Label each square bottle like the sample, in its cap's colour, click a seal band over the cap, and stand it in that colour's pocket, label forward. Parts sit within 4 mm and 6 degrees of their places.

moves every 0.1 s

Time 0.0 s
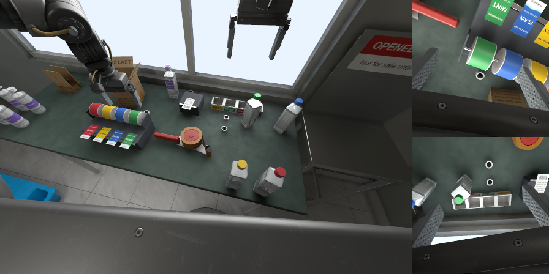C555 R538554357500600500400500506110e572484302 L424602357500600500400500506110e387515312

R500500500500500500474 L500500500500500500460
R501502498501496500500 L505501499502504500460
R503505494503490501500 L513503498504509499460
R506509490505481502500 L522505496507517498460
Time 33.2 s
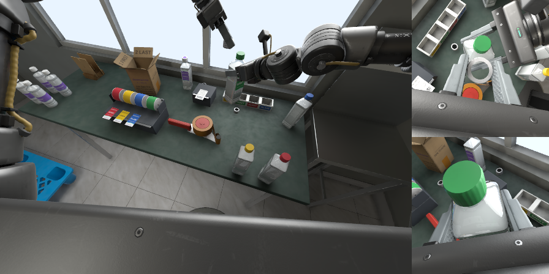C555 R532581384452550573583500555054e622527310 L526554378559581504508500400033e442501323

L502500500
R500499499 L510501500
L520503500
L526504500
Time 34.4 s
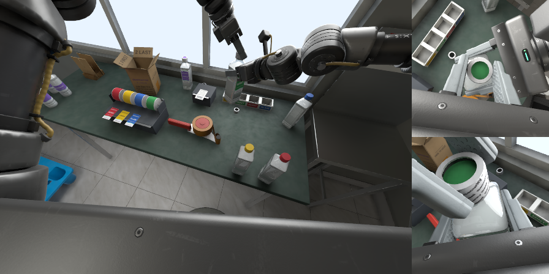C555 R532581384452549573583500555054e622528310 L538563379559581505508500400033e452507325

L499513500
L499515500
L499517499
R499491499 L499516499
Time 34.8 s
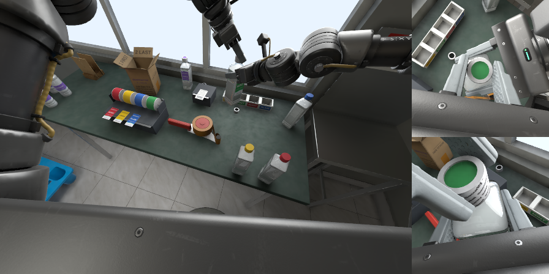C555 R532583384452551572583500555054e622529311 L538567379560580505507501400033e450508327

hold
hold
hold
L500504499
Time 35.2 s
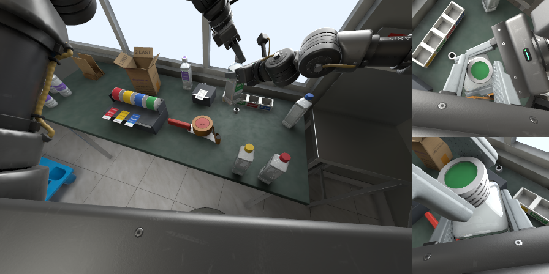C555 R532583384452550572583500555054e622529311 L538566379560580505508501400033e450509327

L500498499
L500493498
L501491498
L501493499
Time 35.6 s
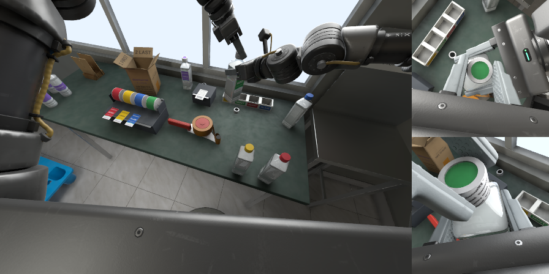C555 R532579384452549573583500555054e622527310 L538563379558581505508501400033e452507325

L500496499
hold
hold
hold
hold
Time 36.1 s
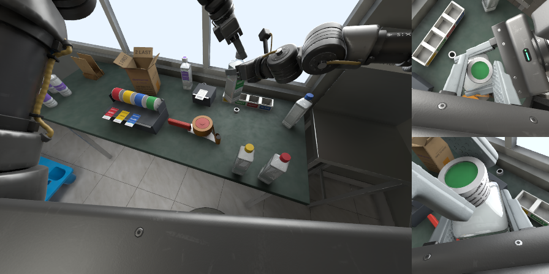C555 R532580384452549573583500555054e622527310 L538563379558581505508500400033e452506325

L500499499500500500500
hold
hold
hold
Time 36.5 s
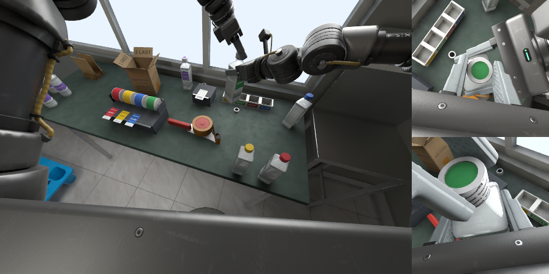C555 R532580384452549573583501555054e622527310 L538563379558581505508500400033e452507325

hold
L499497499500500500517
hold
hold
hold
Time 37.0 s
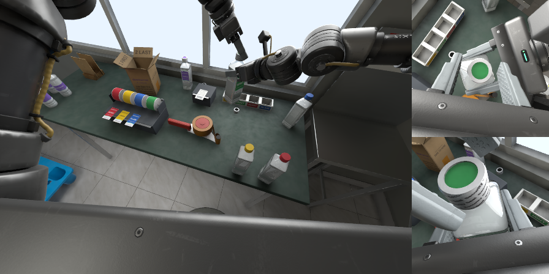C555 R532581384452550572583500555054e622528310 L538563379558581505508501400050e452506325

L498499499
L492489498500500499500
L483477498500498499506
L471472498497494500500
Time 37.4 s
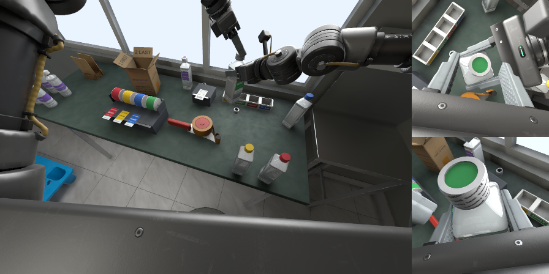C555 R532581384452549572583500555054e622528310 L535558379559581505509500400056e448504324

R500499500500501500500 L461475498494487501500
R505504506499505499500 L449486498490476502500
R510510513498511499500 L440498498487468502500
R516518522498517499500 L434511497485464501500
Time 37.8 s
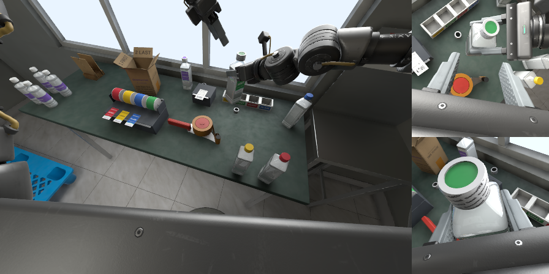C555 R534583387458551575587501549054e620528312 L515552378554583512539488409056e432499321

R520523528498521499500 L434518496486465499500
R525527533498525499500 L436525494487466499500
R528528534498527499500 L438529492489468499500
R530529534500529500500 L440532491490469498500e448517488
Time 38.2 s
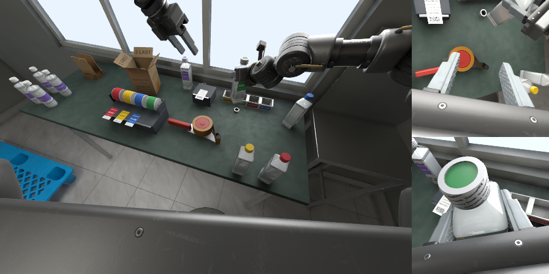C555 R544594400485553583599500517054e610533319 L489562376547585522576473441056e408504318

R529528533501528500500 L441534490491470497500e450519485
R526526531502526500500 L442537490491470496500e452523484
R523522526502523500500 L443538489492471496500
R518517519502518499500 L444540489492471495500
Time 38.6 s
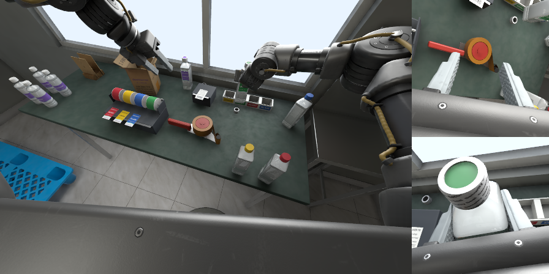C555 R554604412513552585599500485054e595542325 L468575373542586530590464477056e388513311

R512511512502512499500 L445540488493471495500
R506503504502506500500 L448540488494472494500
R502499500 L449541487495471494500e465528475
L449543487495471493500e467529473
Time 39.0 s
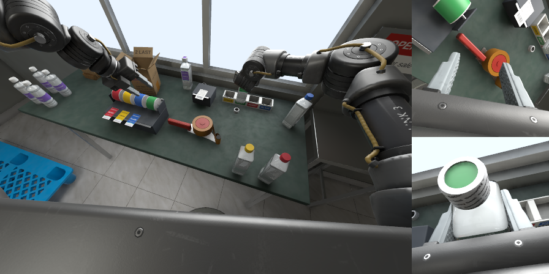C555 R558609416526549583595501470054e590547327 L442594368534586539586455524056e372526302

L450543487495470492500e469529471
L449544487495469491500
L450544487496468490500
L455542487497468489500
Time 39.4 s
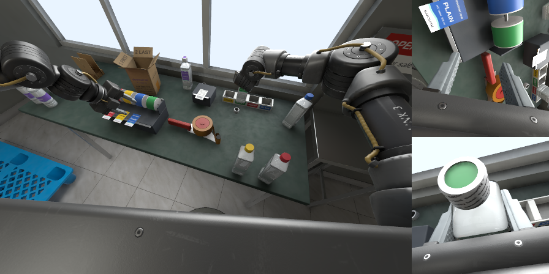C555 R558609416526549583595501470054e589547327 L421612363526585546561449561056e360539289

L460537487498470490500
L471527490499477492500
L481517493500484494500
L491509497500492497500
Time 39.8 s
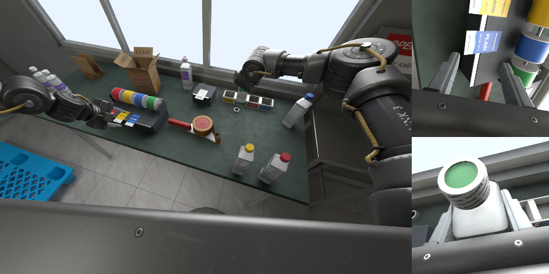C555 R558609417526549583595501470054e589547327 L408625359519583552529444578056e354547280

L497502499
L500499500500500500500
hold
hold
R502499505 L501503502
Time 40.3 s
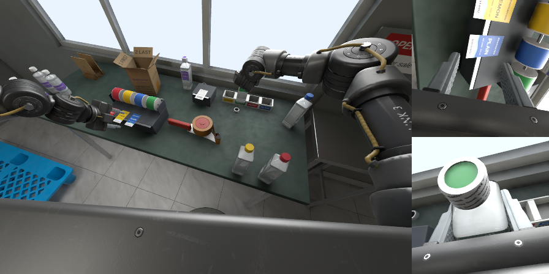C555 R558609417526549583595501470054e589547327 L408625358519583553527444578056e354548279

R505500516 L503510506
R508500525 L504514509
R510501530499499500500 L505514510
R508503526 L504513509
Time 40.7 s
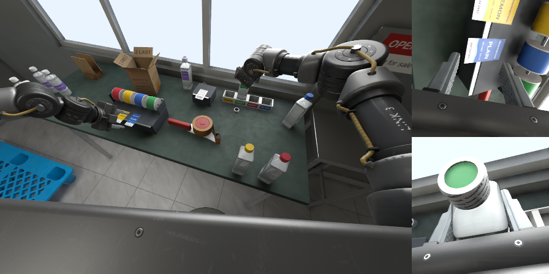C555 R561609426526550583595501470054e586548327 L409630362519583552527444578056e356549283

R505505517 L503513507e506500513
R502508509 L503512507e506501511
R501509503 L503511507e506502510
R501511500 L502509504500499501500e504504509
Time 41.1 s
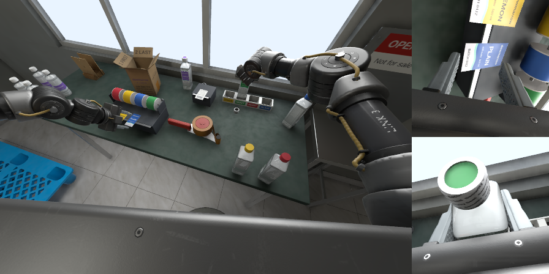C555 R563613431525550583596500471054e583552328 L410636365519583553527444578056e358550288

R500510499
R499507498 L500500500
R500502498
hold
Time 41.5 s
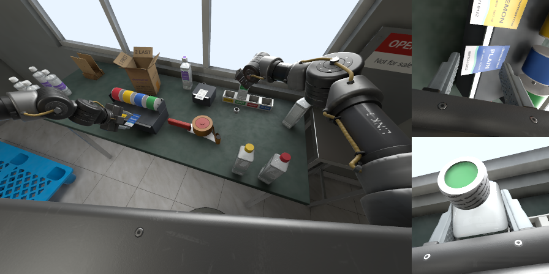C555 R563617431525550583596500471054e582554328 L410637366518583553527444579056e359550289

L500499499500500500460
L500499499500500500460
L500499499500500500460
L500499500501500500462
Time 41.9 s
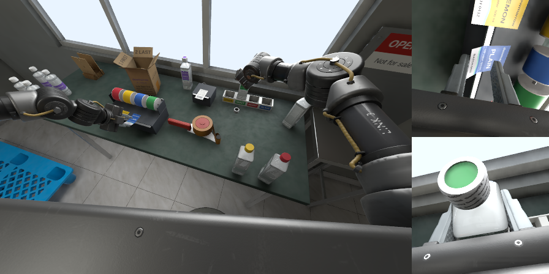C555 R563617431525550583596500471054e582554328 L410637366518583552527445579023e359550289

hold
hold
hold
hold
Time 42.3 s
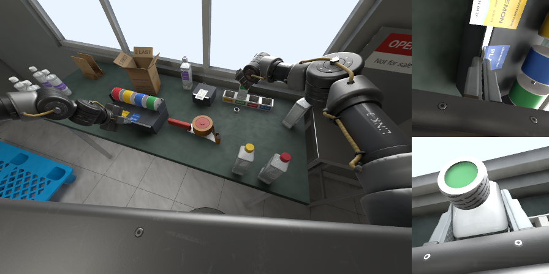C555 R563617431525550583596500471054e582554328 L410637366518583553527444578000e359550289

hold
R499506499 L499492497
R499514499500500499500 L498483494
R499517499 L497477490
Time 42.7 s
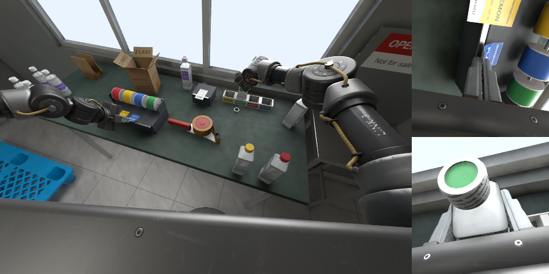C555 R563620431525550583596500471054e581557328 L410634365518583553527444578000e358549287

R499515499501500500517 L497474487500501500500
R500509499 L500471485500502499500
R500502497500500500500 L507469485500506499500
R497495489e505490500 L528471489500514500500
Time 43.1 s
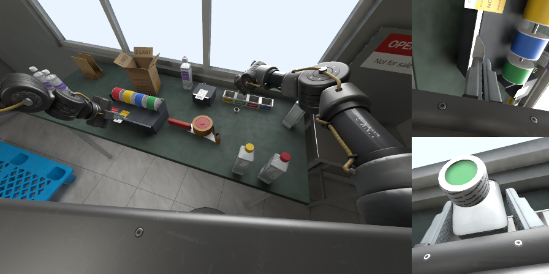C555 R563624431526549583596500471071e581560328 L412620359522582552532443576000e355546281

R495490481 L549474494501522500500
R493484474 L563474497502526499500e514482525
R492482470499500500514 L567472497503526498500
R495477468499499500500 L567469498504525498500
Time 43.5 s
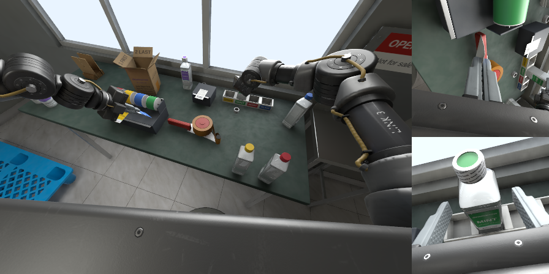C555 R559617420525550583596500471085e587552328 L437609357540580544555441558000e359540289

R502473469499496500500 L566469498504524497500
R516468471499492500500 L564469498505523496500
R530464472498488500500 L564468499506523496500e525483528
R540464470497485500500 L564466499507522496500
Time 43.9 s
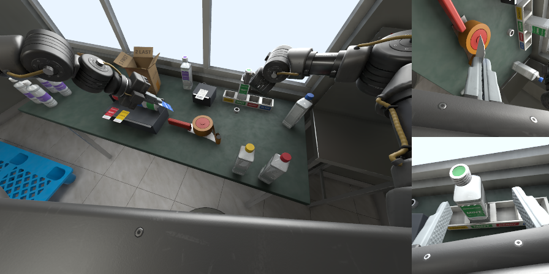C555 R567603408514551585599499484085e605541322 L464596357557575533568434533000e370534302

R545467468497484500500 L564464499508521496500
R549473466498483500500 L563463499508520495500
R550479467498483501500e572491440 L561463500508518494500e533485524
R552486467499483501500e566500435 L559462501506513496500e538479523
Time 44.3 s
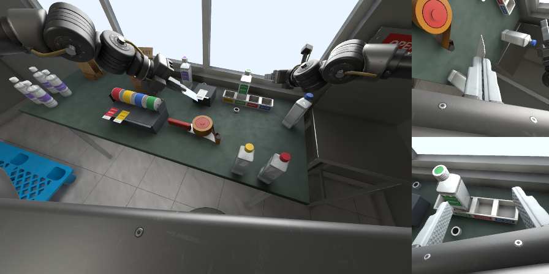C555 R584594396497554584600499504085e635533302 L486583357568569525569428509000e383527313

R554490466499482501500 L557461502503507498500e543475522
R556496466500482500500 L553461502e544474518
R557501466501482500500 L548463502e540473512
R555508466501482501500 L535471501
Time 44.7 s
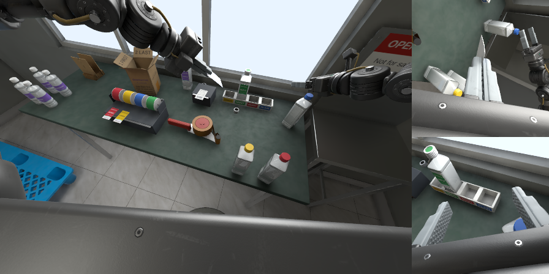C555 R609593381474553580595500531085e655538275 L511566358571567522568427502000e400516321

R551513468502482501500 L522479501
R547518470502483501500 L509488502
R540520474502485501500 L502496501
R529519481502488501500
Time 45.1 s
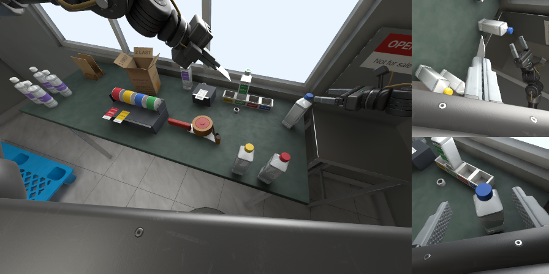C555 R628600369455551574585500552085e663546257 L515562358571567522568427503000e406512322

R519515487501491501500
R509508493
hold
R500500500 L499500500
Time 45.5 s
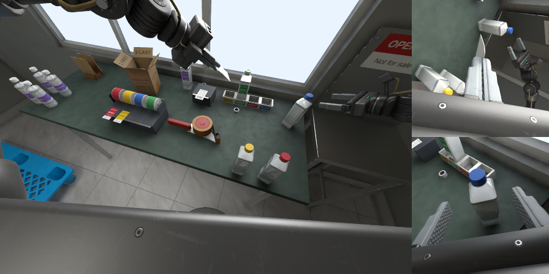C555 R632603366450550571582500557085e663548255 L515562358571567522568427503000e406512322

hold
hold
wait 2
R499500501 L499500501
hold
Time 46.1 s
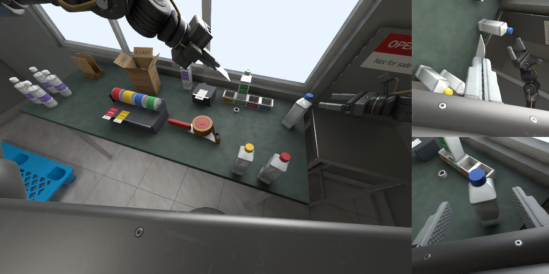C555 R632603367450550571582500557085e663548255 L515562359571567523568427503000e406513322

hold
hold
hold
R495507505
R490515511500499500500
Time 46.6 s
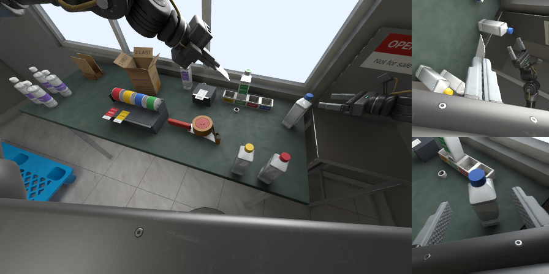C555 R631604367451550571582500557085e663548256 L515562359571567523568427503000e406513322

R486522517
R486525520
R485526520
R486525519
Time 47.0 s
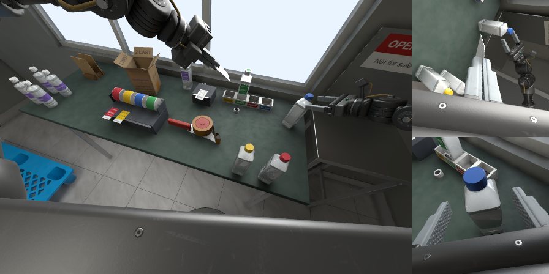C555 R626614375450550570581500558085e660551267 L515562359571567523568427503000e406513322

R486524519
R486523519
R488520516
R491516513
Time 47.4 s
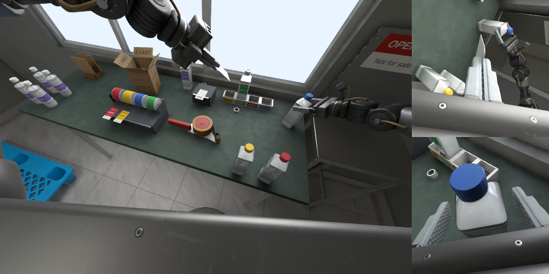C555 R620624382450550570581500558085e655556277 L515562359571567523568427503000e406513322

R496509507
hold
R500500499
R500500499500500500460
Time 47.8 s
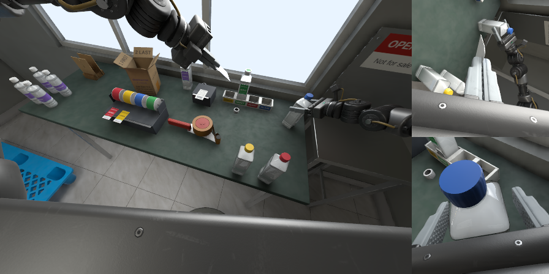C555 R619626384450550571582500558085e654558280 L515562359571567523568427503000e406513322

R500500500500500500460
R500500500500500500460
R499499500500500500460
R500499499500500500460
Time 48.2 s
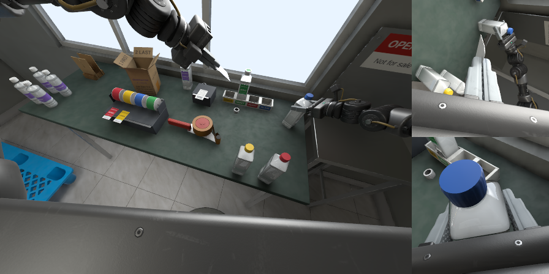C555 R619626384450550571582500558056e654558279 L515562359571567522568427503000e406513322

R500499500500500500460
R500500500500500500490
R500500500500500500490
R500500500500500500490
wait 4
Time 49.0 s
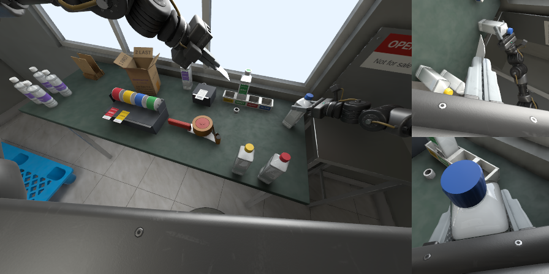C555 R619626384450550571582500558054e654558280 L515562359571567522568427503000e406513322

R499487500 L495495498
R495475500498501502500 L491491497
R480466500490505508500 L493492497501500499500
R462466497480510513500e496474508 L498498498e497500499
